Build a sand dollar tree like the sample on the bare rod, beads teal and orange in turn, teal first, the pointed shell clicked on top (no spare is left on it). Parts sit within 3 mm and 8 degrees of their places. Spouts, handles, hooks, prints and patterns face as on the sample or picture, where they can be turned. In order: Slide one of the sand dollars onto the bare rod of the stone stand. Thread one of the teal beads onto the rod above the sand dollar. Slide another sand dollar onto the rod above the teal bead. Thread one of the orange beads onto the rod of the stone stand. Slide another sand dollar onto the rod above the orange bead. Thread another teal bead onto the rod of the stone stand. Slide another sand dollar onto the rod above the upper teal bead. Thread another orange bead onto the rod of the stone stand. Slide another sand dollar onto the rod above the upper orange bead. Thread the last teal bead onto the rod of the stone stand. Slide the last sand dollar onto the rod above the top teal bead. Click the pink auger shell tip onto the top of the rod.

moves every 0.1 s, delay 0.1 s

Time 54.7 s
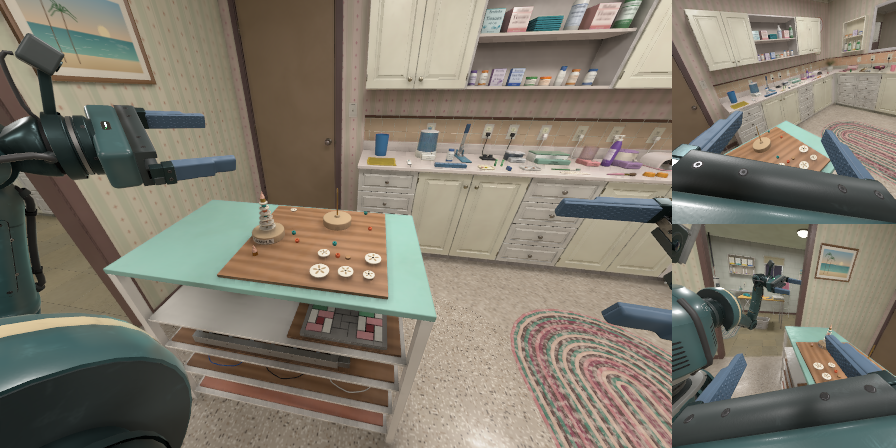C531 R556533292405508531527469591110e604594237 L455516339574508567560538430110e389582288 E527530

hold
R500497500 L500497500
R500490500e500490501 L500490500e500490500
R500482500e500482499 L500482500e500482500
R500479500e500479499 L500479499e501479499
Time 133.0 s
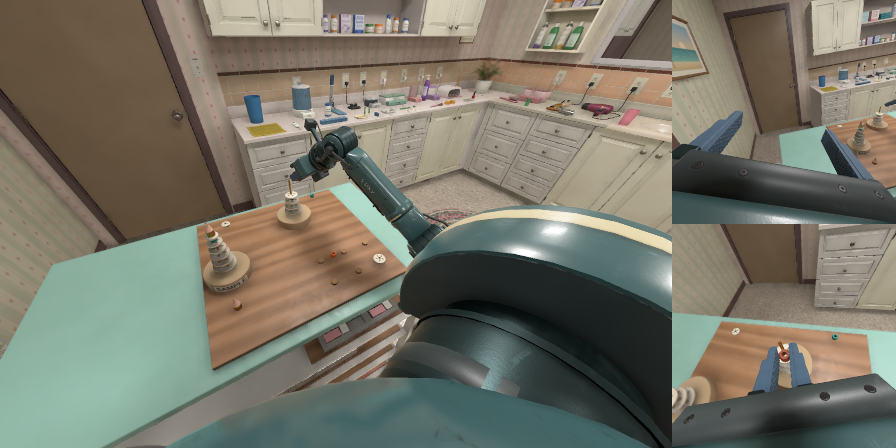C540 R468580398441563550564500577015e550586332 L378512225462508592587538532110e404578146 E457540

hold
R499499499
hold
R500500500
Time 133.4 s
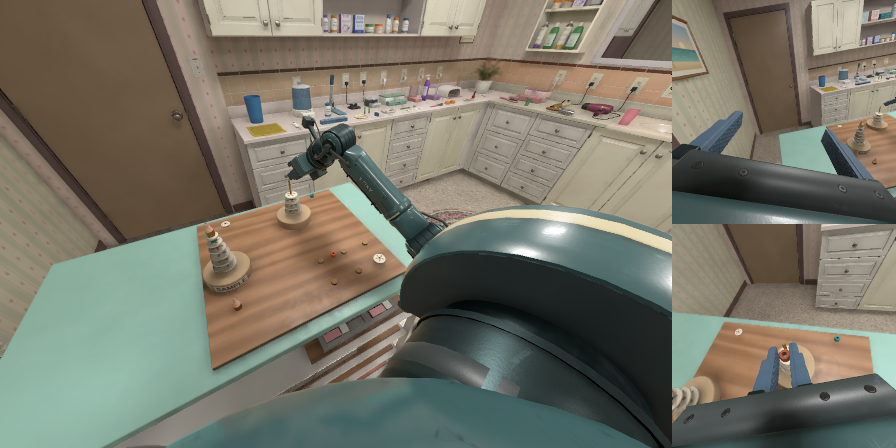C540 R467579398440563549563500577015e549586333 L378512225462508592587538532110e404578146 E457540

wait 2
R496501503
R491502507
R488503509
R488503509
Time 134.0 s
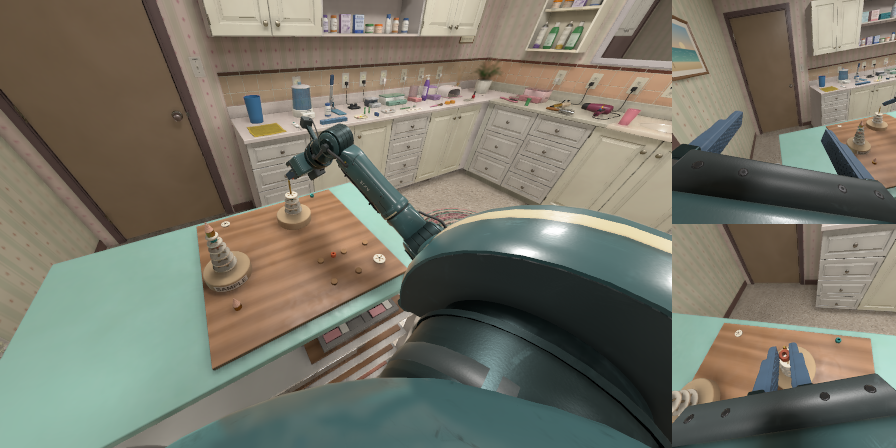C540 R465579399440563549563500577015e547586334 L378512225462508592587538532110e404578146 E457540

R492505506
R497506502
R499507500
R500508500
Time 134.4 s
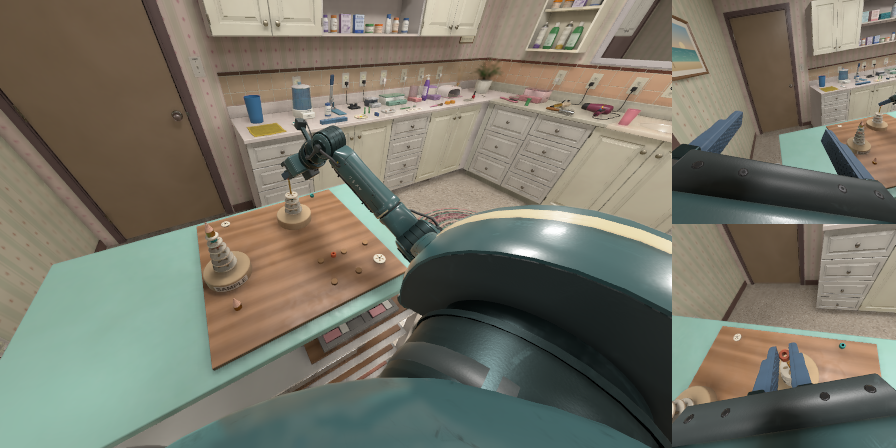C540 R461582402440563549563500577015e544586334 L378512225462508592587538532110e404578146 E457540

R500513500
R501518500
R500523500
R500523500
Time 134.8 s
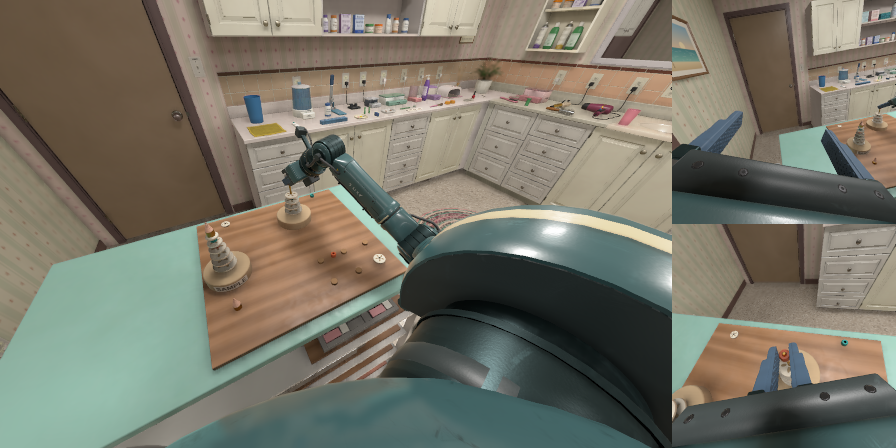C540 R461588402440563549563500577015e546588332 L378512225462508592587538532110e404578146 E457540

R500516500
R500507500
R500504500
R500503500500500500513
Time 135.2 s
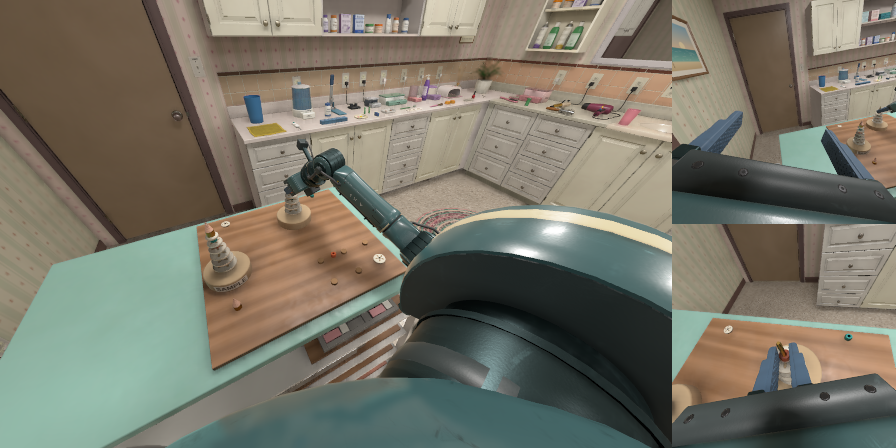C540 R461594402440563549563500577015e547590330 L378512225462508592587538532110e404578146 E457540

Re497503498
hold
hold
hold
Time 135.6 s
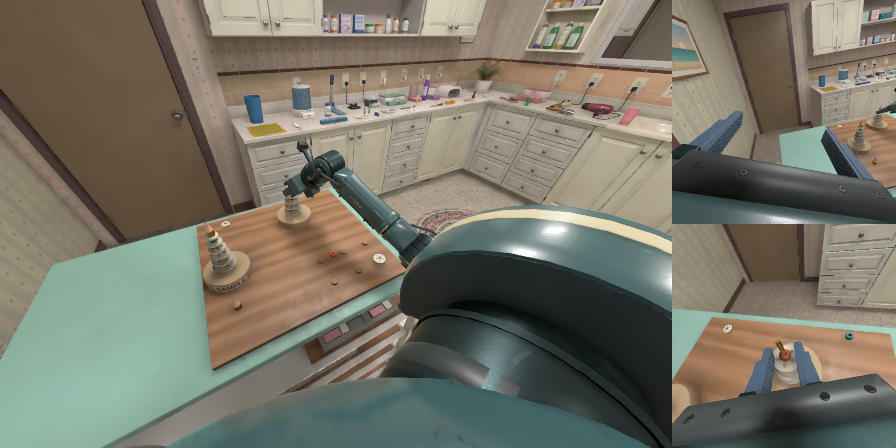C540 R461595402440563549563500577028e546591330 L378512225462508592587538532110e404578146 E457540

hold
R505497496
R510494491
R517491486499499499500
R524489482499499498518
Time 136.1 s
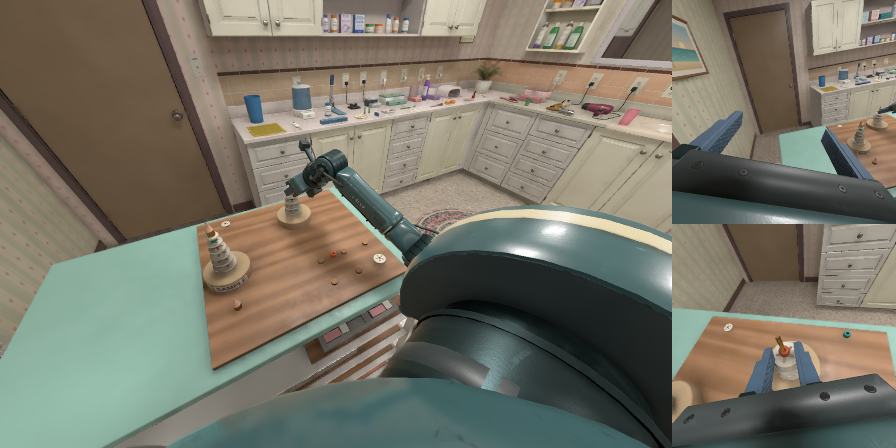C540 R464593399440563549563500577028e551591329 L378512225462508592587538532110e404578146 E457540

R531489478498498497500
R536490474496497496500
R539492472495496494500e535491492
R541495471495496493500e535491489
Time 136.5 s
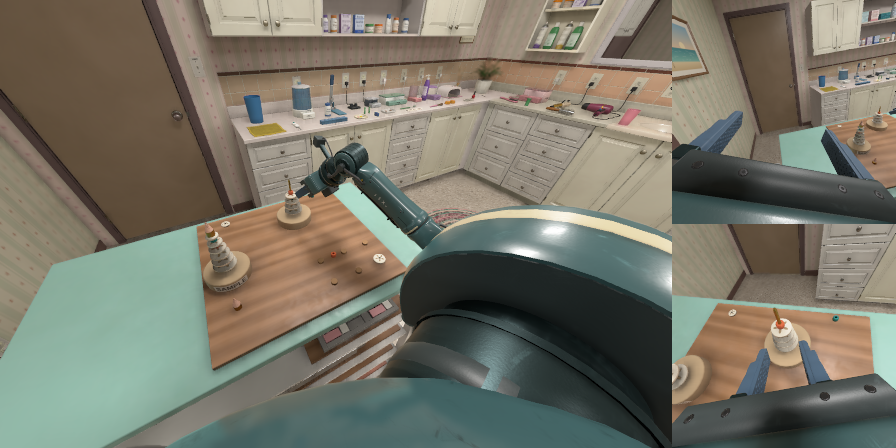C540 R476589391442567546561500579046e562589327 L378512225462507592587538532110e404578146 E457540

R542499471495496493500e535492485
R542504471495496494500e533496480
R542510471497496497500e530507469
R540515471499496500500e525517458
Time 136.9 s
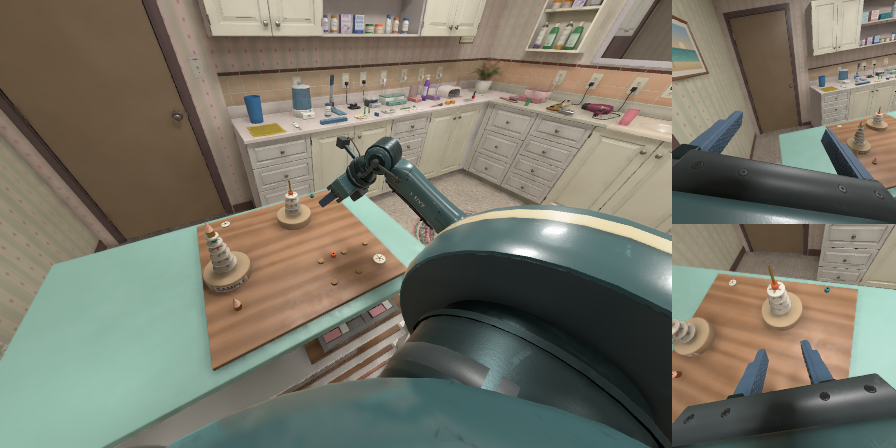C540 R495588378446575537556500583046e577586320 L378512225462507592587538532110e404578146 E457540

R539519471500497502500e519522449
R539523473501497503500e515523442
R538527474502497503500e510520439
R536529475502497503500e506516439
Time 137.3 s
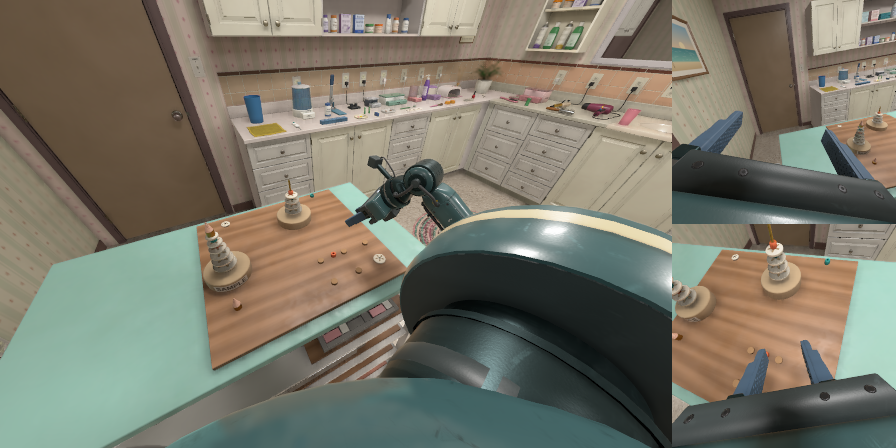C540 R512596365442574535552501585046e586595298 L378512225462508592587538532110e404578146 E457540

R534529477501497503500
R531527479501498502500
R521519486501499501500
R512511492
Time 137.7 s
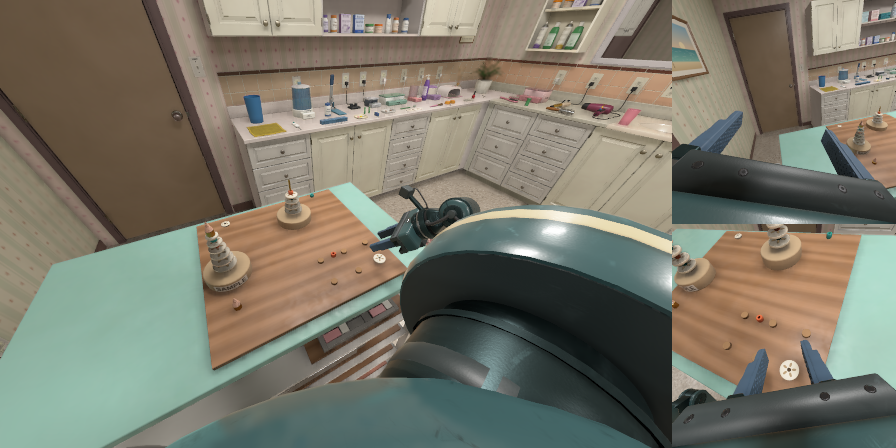C540 R527607355437570534548501588046e588600273 L378512225462508592587538532110e404578146 E457540

R506505496500499500500
R503503498
hold
hold
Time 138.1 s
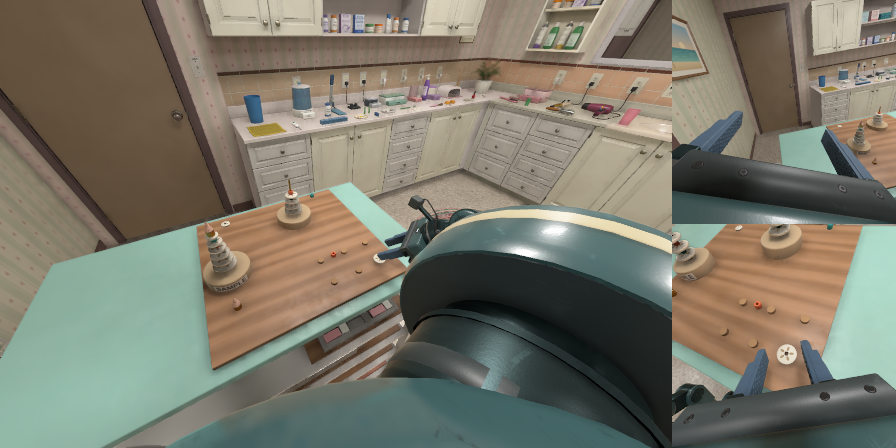C540 R530610353437570534547500588046e588600268 L378512225462508592587538532110e404578146 E457540

hold
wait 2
R497505501500500501497
R494511503
R493516503
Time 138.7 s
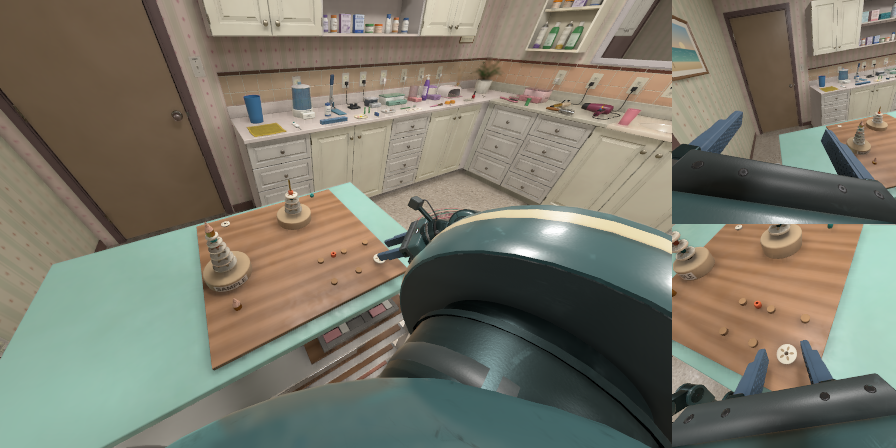C540 R530611353436569534547501588043e587600268 L378512225462508592587538532110e404578146 E457540

R494519503
R497514501
R500508501
R500504500500500500497
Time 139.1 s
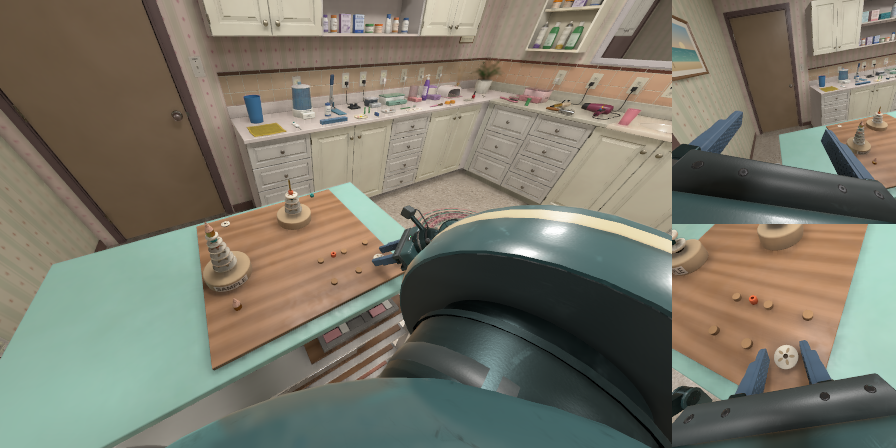C540 R527618354436569534547501588043e585602267 L378512225462508592587538532110e404578146 E457540

R500503500500500500497
hold
hold
R500500500500500500497
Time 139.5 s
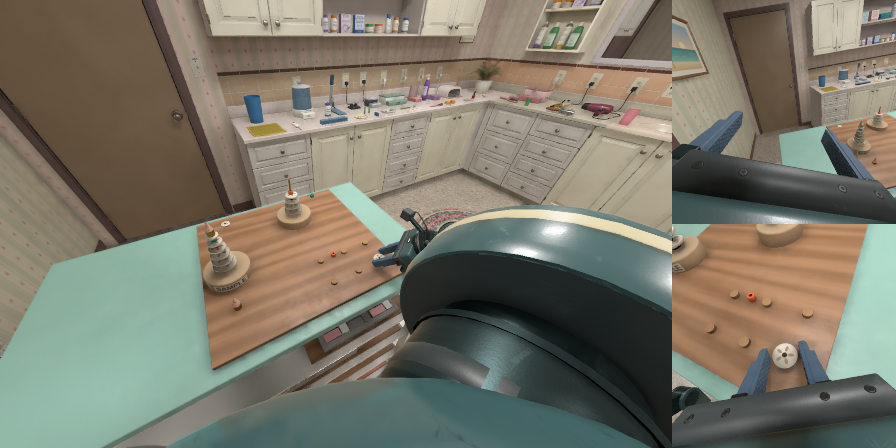C540 R527620354436569534547501588040e585602267 L378512225462508592587538532110e404578146 E457540

hold
R500500500500500500497
hold
R500500500500500500497
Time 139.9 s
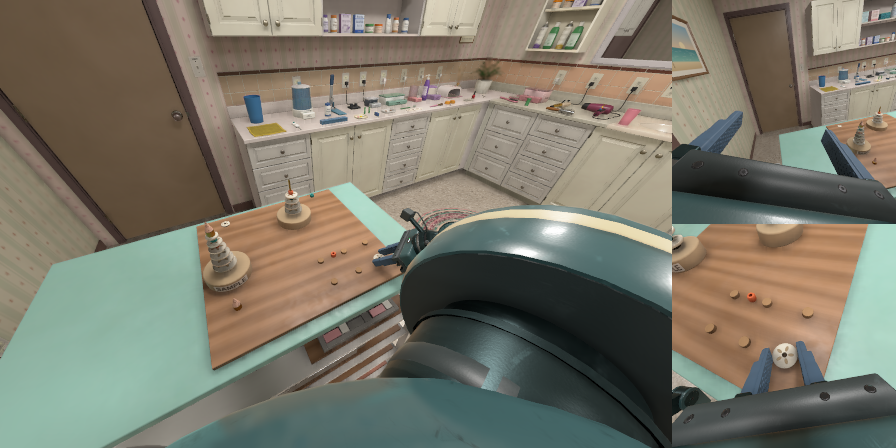C540 R527620354436569534547501588034e585602267 L378512225462508592587538532110e404578146 E457540

hold
R500500500500500500497
hold
R500498500500500500497
R500493500
R498486501500501500500
R490479507500502500500
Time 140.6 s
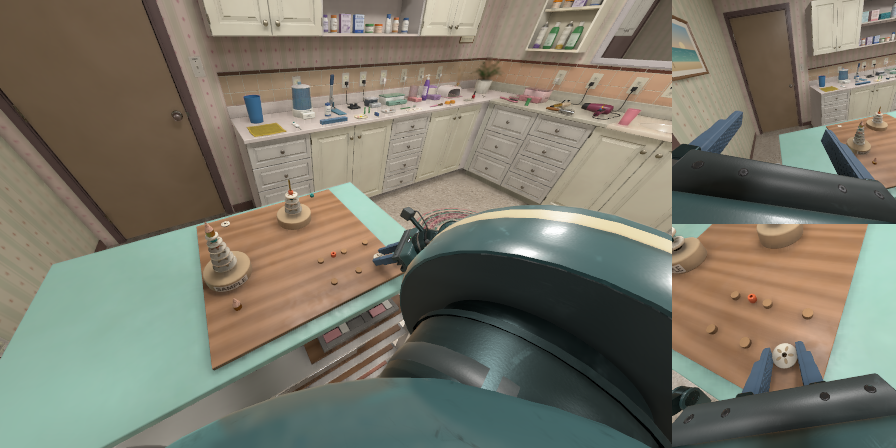C540 R527618354436569534547501588032e585601267 L378512225462508592587538532110e404578146 E457540

R481474514501503501500
R471474521502503503500
R464476526502504504500e485506539
R461477528502505503500e481505542
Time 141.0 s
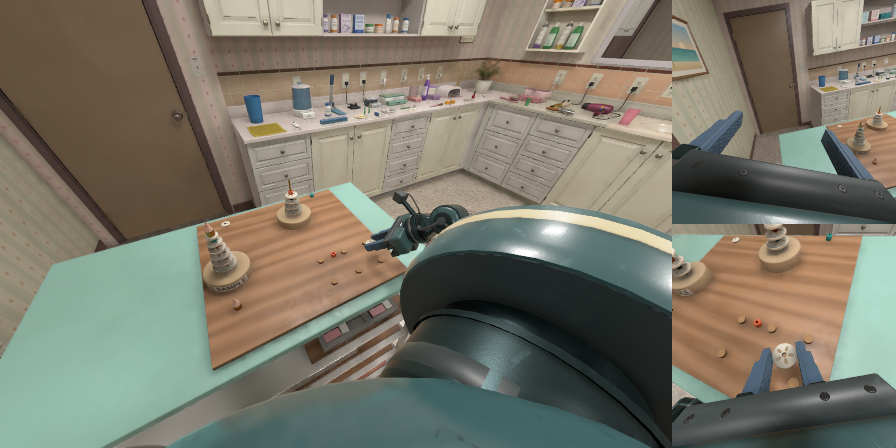C540 R519608360436567537551501586032e584602278 L378512225462508592587538532110e404578146 E457540

R461478528502504503500e480502542
R461478528502504503500e478500542
R461478528502505502500e476497543
R460478529501505500500e473492547
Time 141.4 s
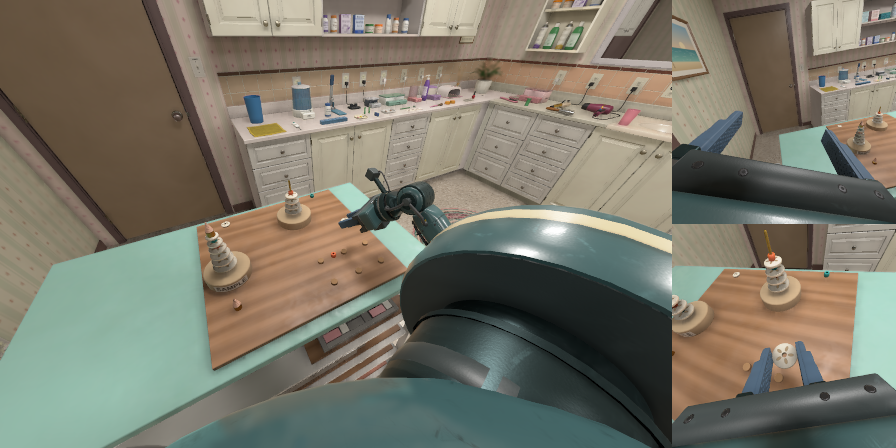C540 R500597374436563544557501582032e573603302 L378512225462508592587538532110e404578146 E457540

R460478529499504498500e469487549
R460478529498504497500e464483548
R460479528497504497500e461481542
R462480527497504498500e459480536
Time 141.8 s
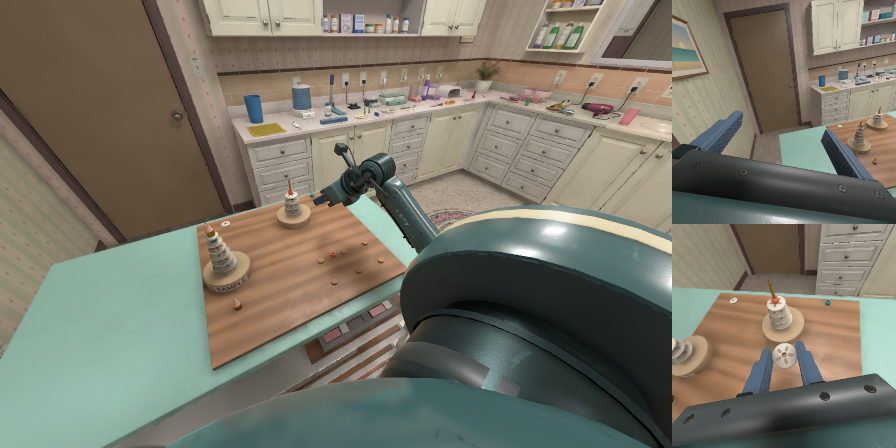C540 R485589385441565547562500579032e562598318 L378512225462508592587538532110e404578146 E457540

R465482524498504498500e460481529
R475487516499502498500e470486519
R485492509499501499500
R492497504
